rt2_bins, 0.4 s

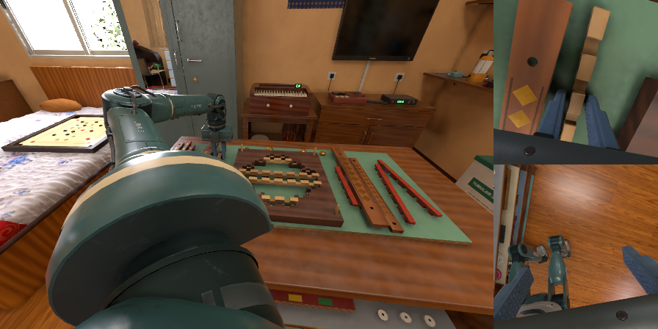R 350 -329 1141, 0 0 -100, 0 -100 0, 110. L 229 713 827, 0 -1 -100, 87 -50 1, 25. Base. Head 66 35. Camera 65 80 1229, 34 75 -57, 91 -41 0

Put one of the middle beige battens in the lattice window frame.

0 128 128 128 128 128 128 0 128 128 128 128 128 128 238 128 128 128 128 128
